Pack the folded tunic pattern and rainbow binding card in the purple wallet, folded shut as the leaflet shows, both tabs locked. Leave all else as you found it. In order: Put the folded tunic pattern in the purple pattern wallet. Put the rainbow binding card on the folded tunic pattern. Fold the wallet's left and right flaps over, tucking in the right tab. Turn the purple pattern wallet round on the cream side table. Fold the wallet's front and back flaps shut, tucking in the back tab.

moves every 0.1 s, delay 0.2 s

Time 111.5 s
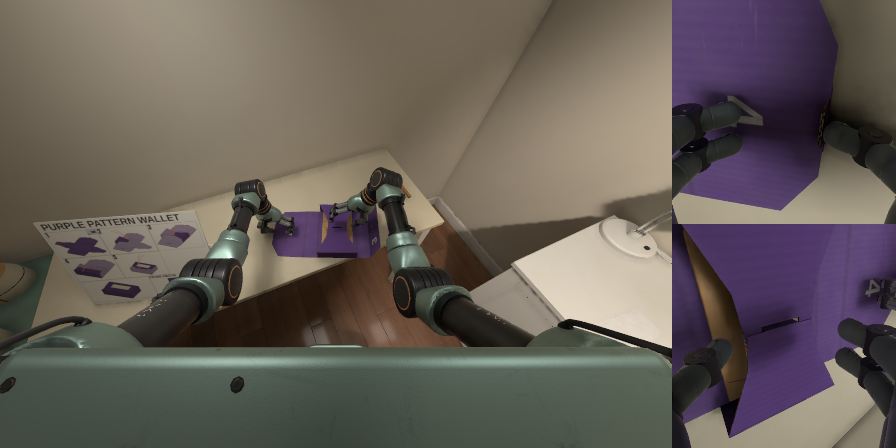C557 R511669365451587501413451502075t500454646i512546646m488545646e548614285 L449689366519598500402519502054t500535634i512464635m488464635e441612289 E500557

hold
hold
R513490498 Lt500502501
R527481498 L501499498
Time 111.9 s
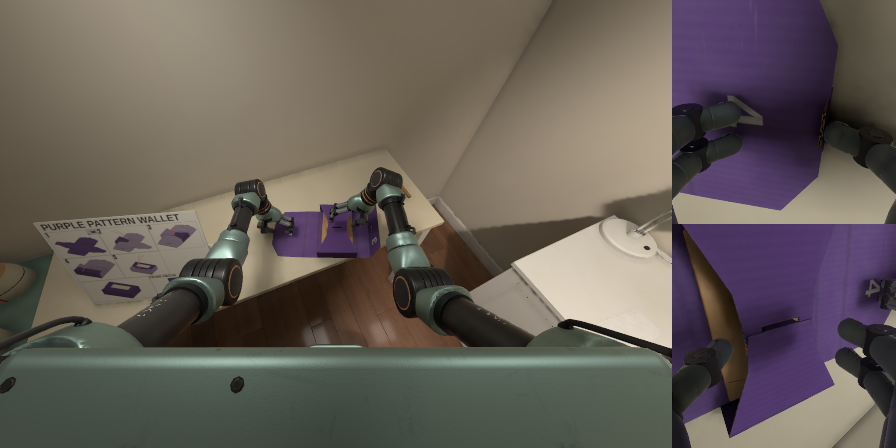C557 R511669365451587501413451502075t500454646i512546646m488545646e548614285 L449689366519598500402519502054t500535634i512464635m488464635e441612289 E500557

R537480498500500499500 Lt500503501
R543484497500500498500 Lt500503500
R542493497500500498500 L501500499
R539502498500500498500
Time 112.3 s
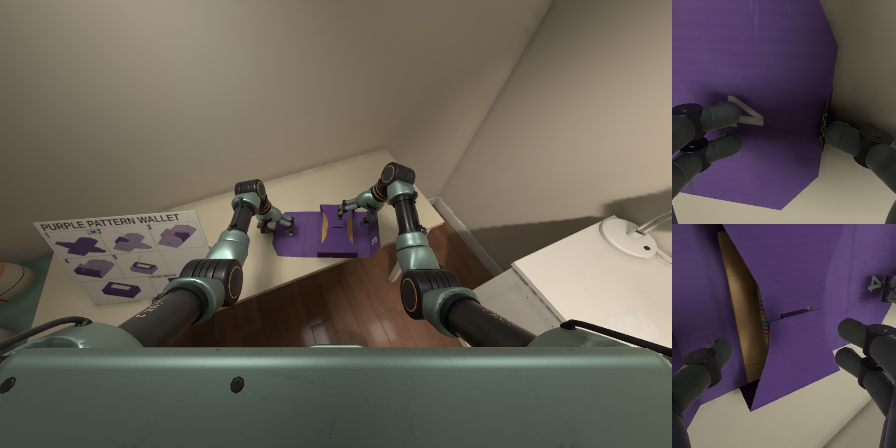C557 R521663365452588501412452502075t500454646i512546646m488545646e554616284 L450689366519598500402519502055t500536634i512464635m488464635e442613289 E500557

R530513499 Lt500501500
R518520499
R503523499 L501500499
R493522499
